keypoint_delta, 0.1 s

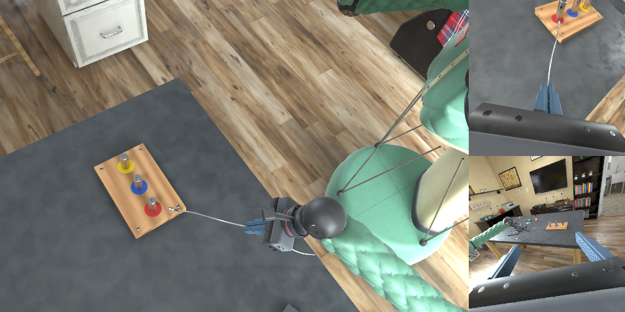R 259 710 1006, -54 17 -83, -84 0 55, 110. L 121 977 380, -63 76 17, 23 -3 97, 1. Camera 1032, 7 86 50, 100 -8 0

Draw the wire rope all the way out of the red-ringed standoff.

R500500500500500500500500500 L499500493498500494501500502
